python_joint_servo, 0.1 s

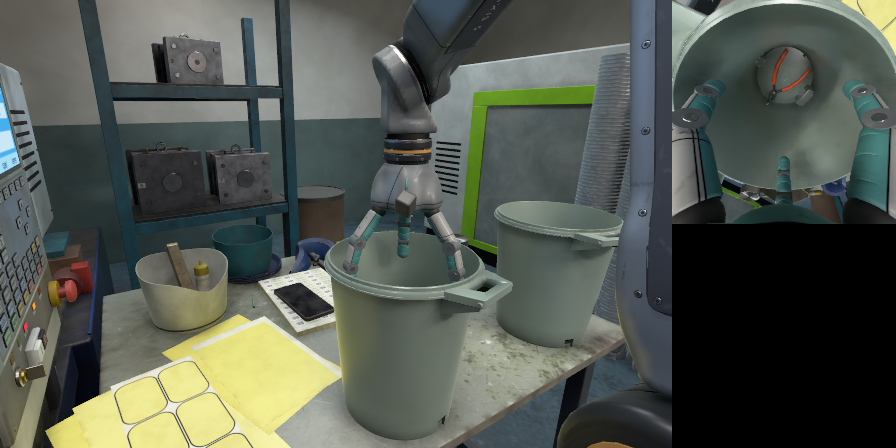R joints 9 4 120 -18 66 -47, 397 -53 219, -1 0 -100, 94 34 -1, 140, tips 0 -78 147, 68 39 146, -68 39 146. Torso joints 411. Camera 29 264 431, 83 -48 -29, -50 -87 -1
arm.servo_j([0.156, 0.066, 2.099, -0.316, 1.153, -0.813])
arm.gripper.move(0.140)
arm.move_thumb(0.000, -0.078, 0.147)
arm.move_index(0.068, 0.039, 0.146)
arm.move_middle(-0.068, 0.039, 0.146)
torso.move(0.411)

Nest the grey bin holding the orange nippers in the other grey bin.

arm.servo_j([0.155, 0.098, 2.152, -0.282, 1.047, -0.779])
arm.move_index(0.067, 0.039, 0.147)
arm.move_middle(-0.067, 0.039, 0.147)
